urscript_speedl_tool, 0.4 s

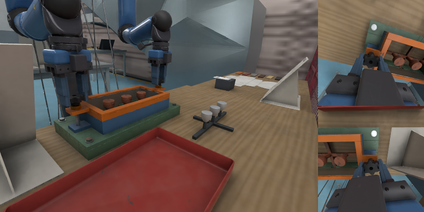R -216 149 415, 0 100 0, -50 0 -87, 42. L 7 148 685, 0 100 0, -57 0 -82, 42. Base. Camera 279, 2 36 93, 100 -5 0

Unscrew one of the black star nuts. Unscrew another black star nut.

speedl(in_tool([0.000, -0.001, -0.001, 0.00, 0.01, -1.91]), a=5) # right
rq_move(167) # right
speedl(in_tool([0.001, 0.000, 0.000, 0.00, 0.00, -2.01]), a=5) # left
rq_move(168) # left
set_base([0.000, 0.000, 0.000])
